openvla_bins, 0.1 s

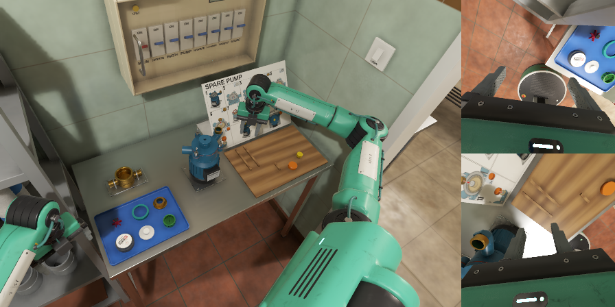R 71 -84 1125, -10 63 77, 98 19 -3, 45. L -424 256 765, -9 63 77, 62 -57 54, 110. Base. Camera 996, 9 -63 -77

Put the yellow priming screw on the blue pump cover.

144 132 137 128 128 128 104 128 128 128 128 128 128 255 128 128 128
